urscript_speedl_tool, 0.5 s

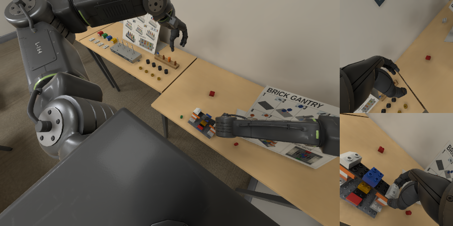R 248 542 225, -1 100 0, 68 1 73, 31, tips 12 16 104, 20 59 105, 6 59 105, -8 36 47, -18 35 43. L 34 290 486, 0 100 0, -74 0 -68, 44, tips 13 -11 105, 20 -67 105, 5 -68 105, -8 -33 55, -18 -33 50. Base. Camera 1423, 0 88 48, 100 0 0

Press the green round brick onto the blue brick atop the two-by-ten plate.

speedl(in_tool([0.078, -0.021, -0.095, 0.00, 0.00, -0.29]), a=5) # right
rq_move(113) # right
set_thumb([0.000, -0.009, 0.000]) # right
set_index([0.000, 0.016, 0.000]) # right
set_middle([-0.002, 0.015, 0.000]) # right
set_ring([0.000, -0.005, 0.013]) # right
set_little([-0.001, -0.004, 0.007]) # right
speedl(in_tool([0.000, 0.001, 0.000, 0.00, 0.00, 0.00]), a=5) # left
rq_move(115) # left
set_thumb([0.000, 0.000, 0.000]) # left
set_index([0.000, 0.000, 0.000]) # left
set_middle([0.000, 0.000, 0.000]) # left
set_ring([0.000, 0.000, 0.000]) # left
set_little([0.000, 0.000, 0.000]) # left
set_base([0.000, 0.000, 0.000])
